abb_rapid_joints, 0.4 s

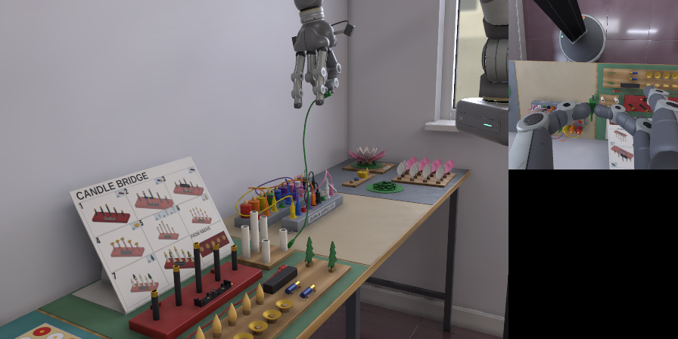R joints -44 35 -77 107 -121 -93 115, 487 -109 450, -17 4 -98, 65 76 -8, 5, tips 0 -16 158, 30 95 176, 0 11 160, -30 94 176. Torso joints 917. Base. Camera 798 1182 570, -9 -97 -23, -99 10 -4
MoveAbsJ [-44.0,34.8,-76.8,106.9,-121.0,-92.6,114.9], vmax, fine, tool0;
g_MoveTo 4.6;
Set_thumb [0.0,-16.4,157.9];
Set_index [30.3,95.2,176.3];
Set_middle [0.0,11.5,160.1];
Set_ring [-30.3,94.2,176.3];
Set_torso [917.2];
Set_base [0.0,0.0,0.0];

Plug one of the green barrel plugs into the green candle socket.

MoveAbsJ [-36.7,36.8,-73.3,99.9,-118.6,-96.7,115.7], vmax, fine, tool0;
g_MoveTo 0.0;
Set_thumb [0.0,-11.5,155.0];
Set_middle [0.0,4.0,156.0];
Set_ring [-30.3,94.1,176.3];
